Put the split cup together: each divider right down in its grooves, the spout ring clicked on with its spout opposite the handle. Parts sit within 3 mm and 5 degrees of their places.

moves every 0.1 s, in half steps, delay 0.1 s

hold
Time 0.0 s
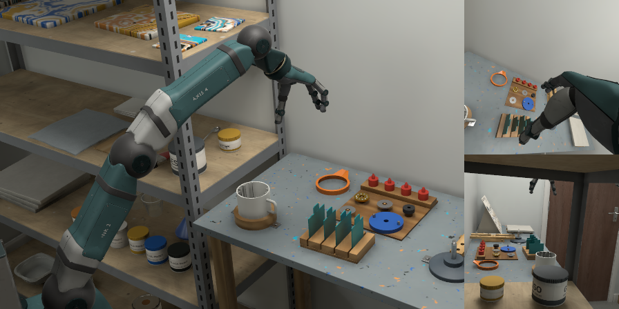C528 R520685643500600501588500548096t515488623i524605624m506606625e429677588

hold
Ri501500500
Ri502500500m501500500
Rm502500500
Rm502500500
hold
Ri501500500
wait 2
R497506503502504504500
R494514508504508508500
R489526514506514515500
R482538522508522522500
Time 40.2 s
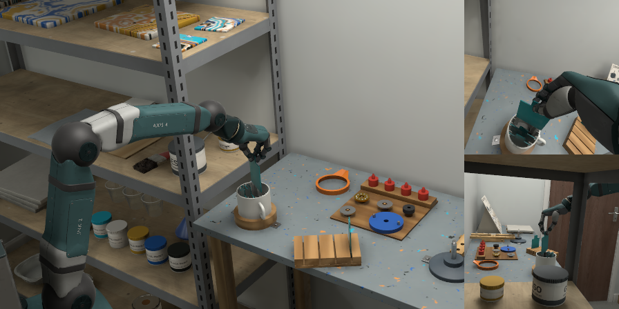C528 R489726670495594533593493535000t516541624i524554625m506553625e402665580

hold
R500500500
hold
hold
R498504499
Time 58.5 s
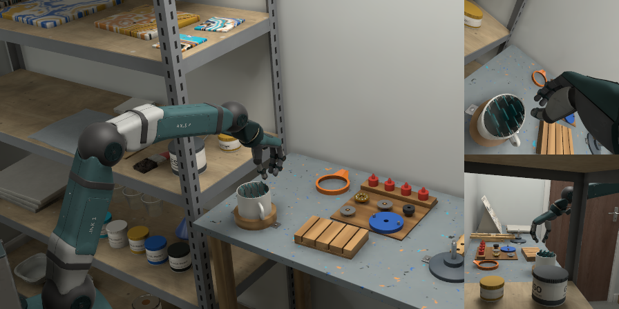C528 R498737667500600500575500566014t515532624i524561625m507561625e413670588

B508500500
B522500500
B537500500
B549500499
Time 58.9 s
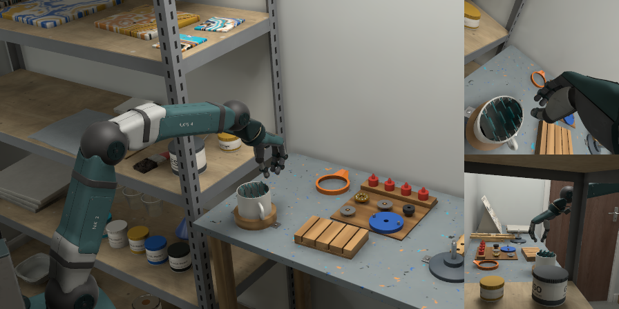C528 R501737669500600500575500566014t515532624i524561625m507561625e417670590

B556500499
B558500499
B556500499
R500500500 B549500499
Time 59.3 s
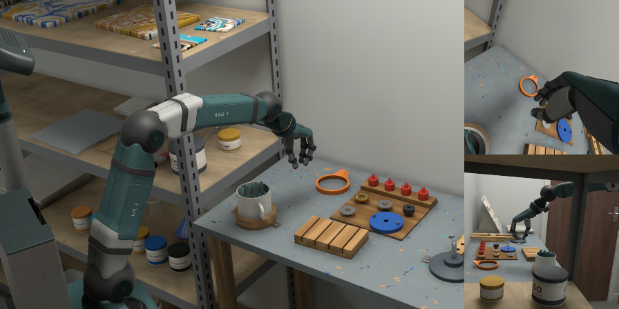C528 R522737680500600500576500565014t515532624i524561625m507561625e437670601

B537500500
B522500500
hold
hold
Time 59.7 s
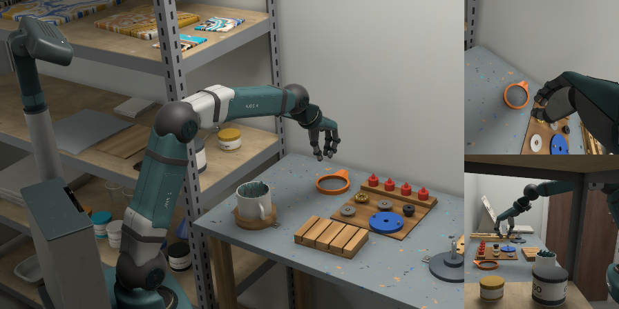C528 R537738687500600500576500565014t515532624i524561625m507561625e452670609

hold
hold
R505498512
R508492525500498500500
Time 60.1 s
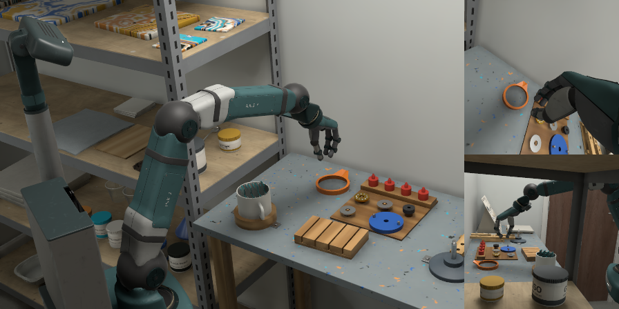C528 R537737687500600500576500565014t515532624i524561625m507561625e452670609

R516494544500496500500
R521500556500494500500
R523514557
R518530551500496500500
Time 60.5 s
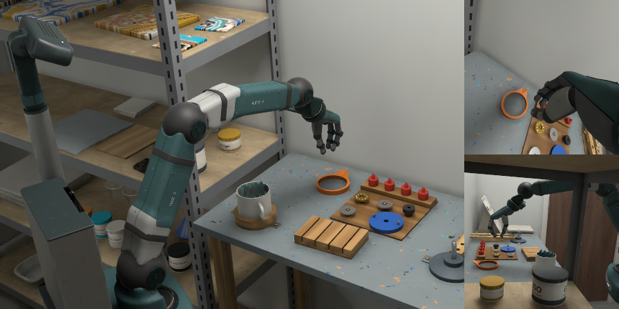C528 R541737697500600500574500568014t515532624i524561625m507561625e458676616

R514554537
R508572525501498498500
R504574514
R501566506
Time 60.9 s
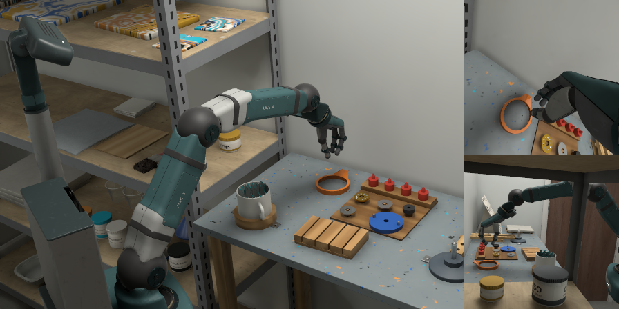C528 R543747704499600500572501569014t515532624i524561625m507561625e462680621

R500550500
R498534499
R498516499
hold
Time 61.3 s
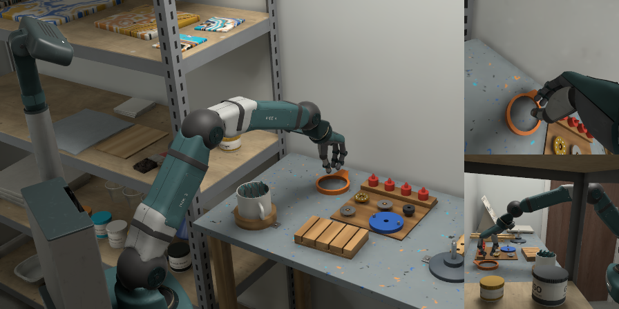C528 R543758704500600500572500569014t515532624i524561625m507561625e463682623

hold
hold
R500514497
R497532495
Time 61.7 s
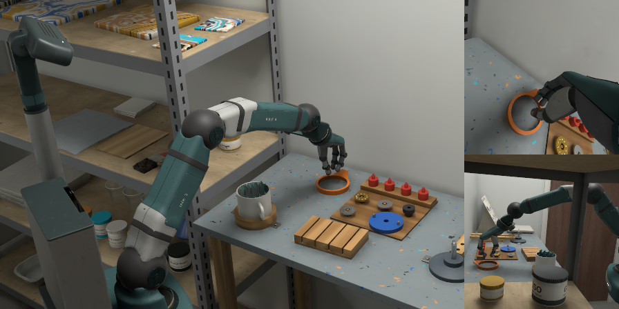C528 R543760704500600500572500569014t515532624i524561625m507561625e464682623

R492548491
R486550486
R475534474
R464516462
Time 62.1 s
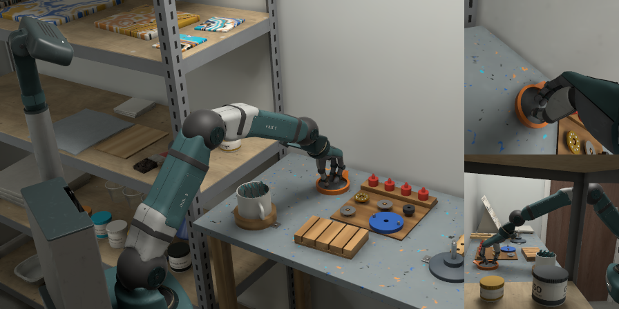C528 R541769702500600500572500569014t515532624i524561625m507561625e464682623

R452502451
R449500445
R447500444
R447500444499502502500
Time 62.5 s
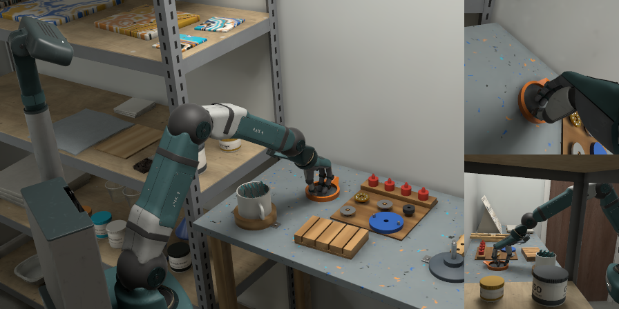C528 R531770691501600500572499569014t515532624i524561625m507561625e457675617

R447500444
R449500448
R459500459
R473500470
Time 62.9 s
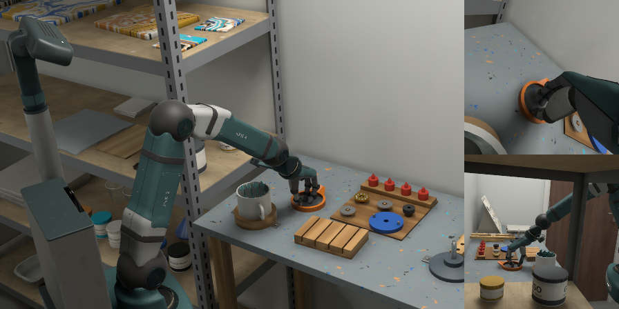C528 R519770679500600500573499568014t515532624i524561625m507561625e447668607

R487500484
hold
R500500500
hold
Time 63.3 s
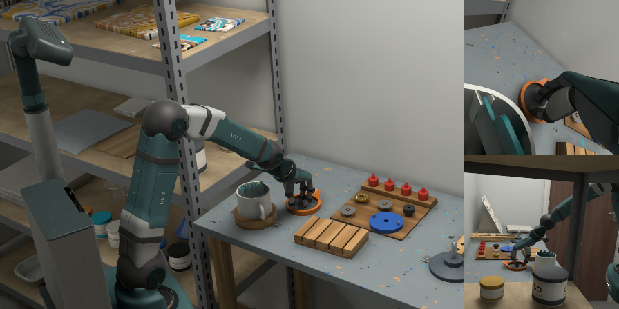C528 R517770677500600500573500568014t515532624i524561625m507561625e446667605

R500498500
R502486501
R503470503499500502500
R506452508495500506500
R515440517488498511500
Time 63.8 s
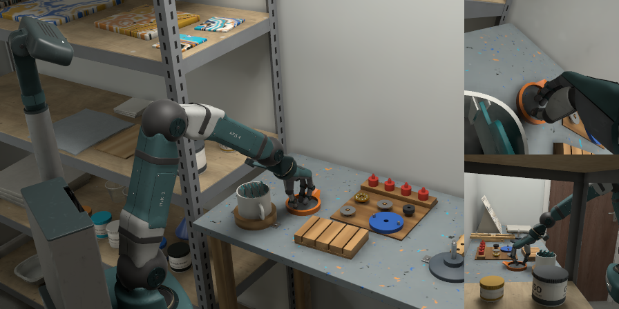C528 R518766678499600499573502568014t515532624i524561625m507561625e444667604

R526448529478496521500
R536464538472496528500
R544482547467496535500
R546496551464494538500
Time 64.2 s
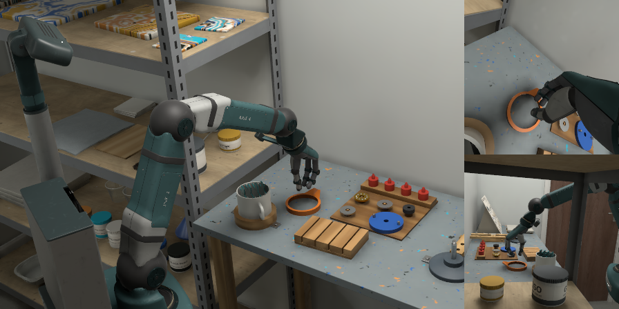C528 R523756684483597482569525568014t515532624i524561625m507561625e456674615

R544506547467494535500
R537512540470496530500
R524516527479498522500
R515520517487498513500
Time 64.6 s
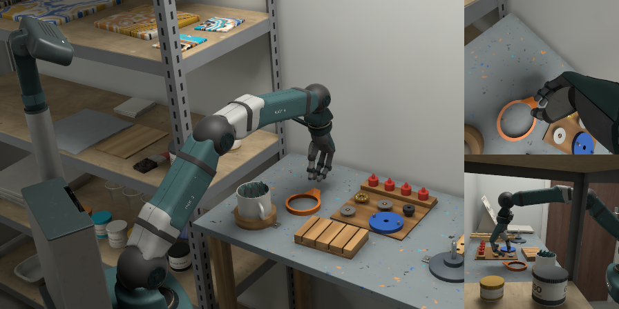C528 R530756691464585461558553561014t515532624i524561625m507561625e471692630

R506512508495498506500
R502504501
R500500500500500500500
hold
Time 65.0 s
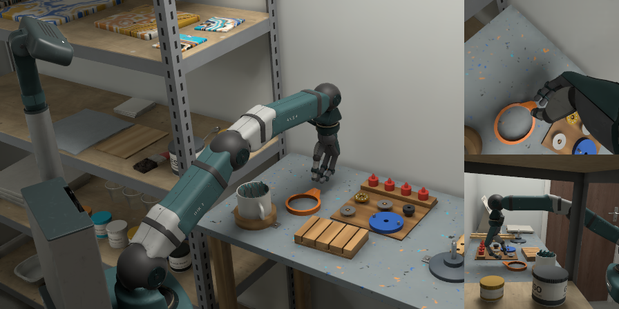C528 R532759693459580456554560559014t515532624i524561625m507561625e476703635

hold
R500514500
R500528500
R500538500
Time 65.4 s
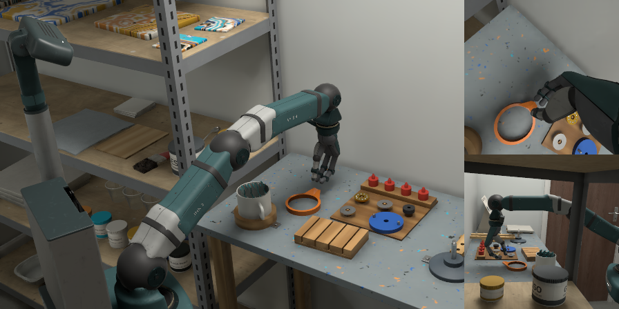C528 R532760693459580456554560559014t515532624i524561625m507561625e476703635

R500540497
R500532497
R497520497
R492510494
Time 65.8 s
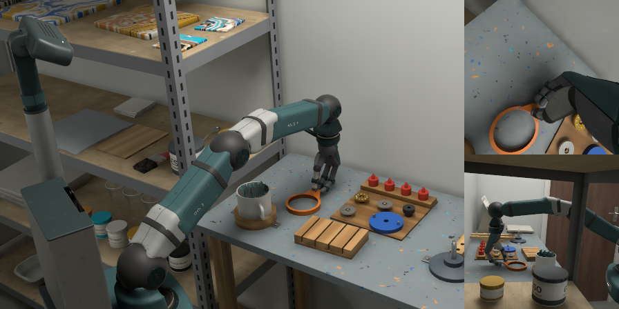C528 R532767693459580456554560559014t515532624i524561625m507561625e476703635

R487504487
R485502483
R485502483m500501500
R490502490m500502500
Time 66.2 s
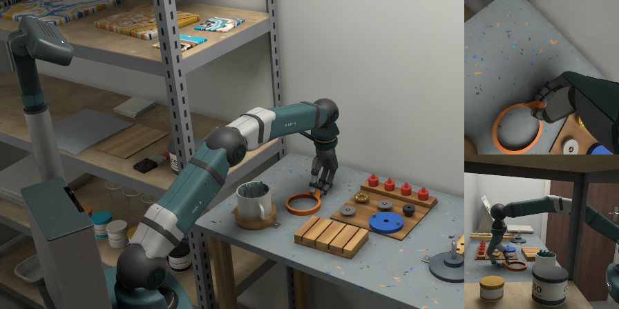C528 R529769690459580456555560559014t515532624i524561625m507560625e474698632

hold
hold
R502502501t500505500i500496500m500497501
R502504501
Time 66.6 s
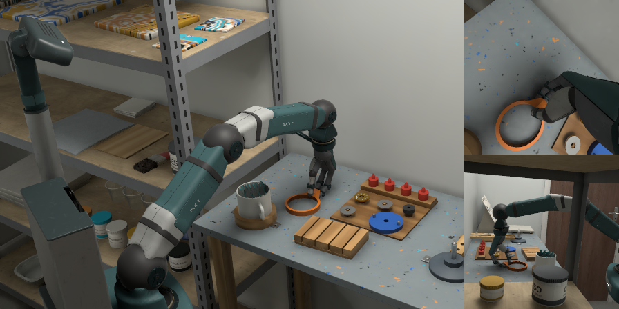C528 R529769690459580456555560559014t515532624i524561625m506560624e473697632

R502506501t500505500i499496500m500496501
R502504501t500505500i499495500m500495500
R502504501t500503500m500495500
R502504501t500500499i500495500m500495500
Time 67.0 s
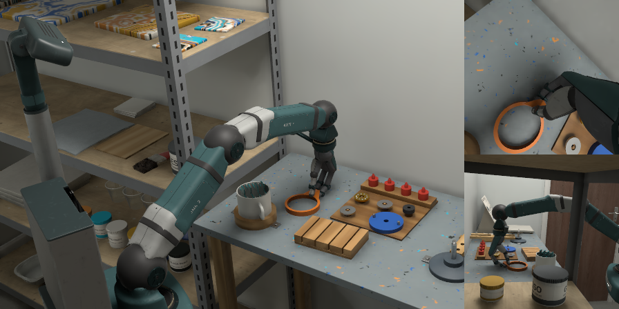C528 R529770690459580456554560559003t515537625i523555625m507554626e474698633

R500506500t500503499m500499500
Rt501510497i500498499m500498498
Rt501512497
R500500500
R502488501
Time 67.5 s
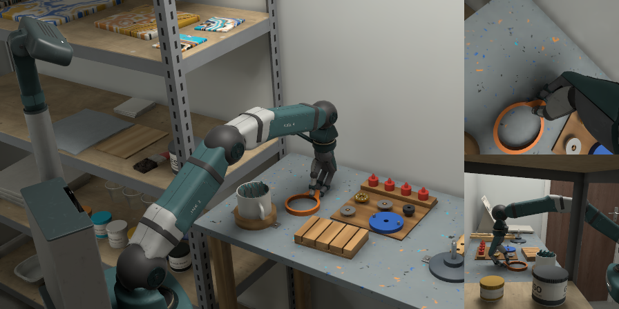C528 R529770690459580456554560559001t515537625i524553625m507553625e474698633

R502472501i499497499m499496499
R500450500i499495498m499494497
R498432499t500510497
R500412500
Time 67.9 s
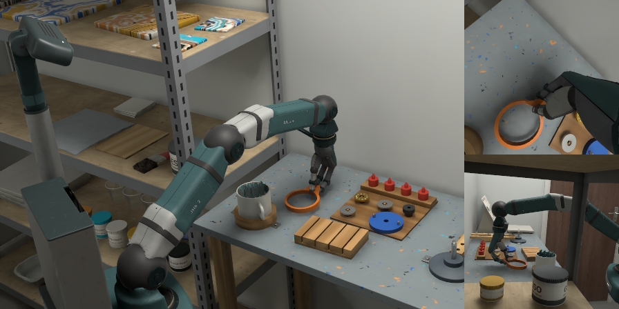C528 R529762690459580456554560559000t515539624i524554625m507554626e473697632

R496398499500498500500t501512496i498495498m499493497
R481400498499488502500t501513495
R461410494499476502500t501514495m499492496
R438432491499462502500
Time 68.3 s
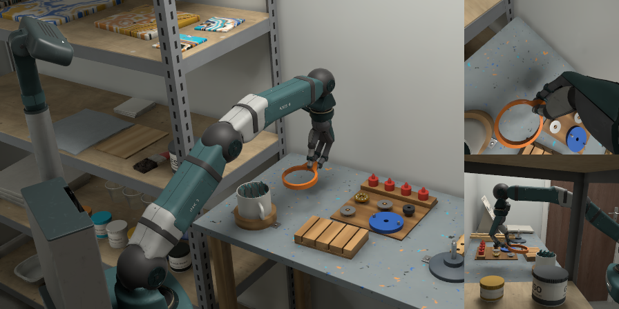C528 R527744690461580455552560561000t515539624i523554625m506554626e472695632

R416454486500450500500
R399476485500440500500
R389492484500432500500
R389498484499430502500
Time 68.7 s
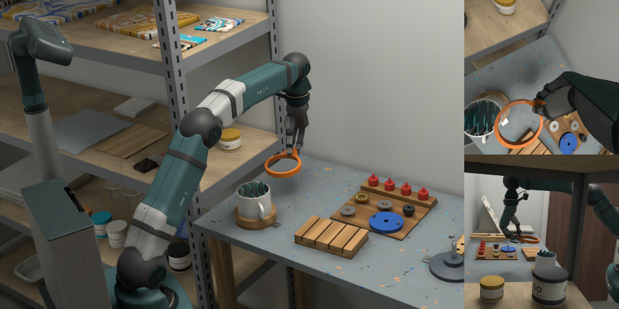C528 R511734687479580444528560575000t515539624i523554625m506554625e459682626

R394500481499434502500
R410500483499442502500
R428500487500454500500
R449500492500466500500
